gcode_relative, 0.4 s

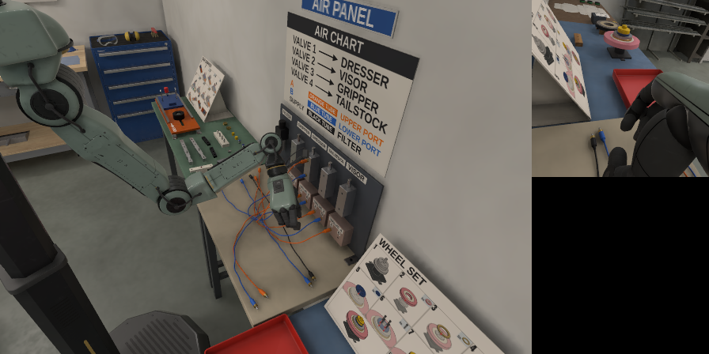R 496 -401 164, 17 -36 -92, -85 -53 5, 14, tips 22 33 128, 23 80 130, 8 53 89, -13 48 79. Base. Camera -123 -789 889, 61 52 -60, 65 -76 1

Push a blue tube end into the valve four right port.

G91 G1 X-43.6 Y-42.6 Z-59.1 A1.3 B-1.3 C-11.0 S14.2
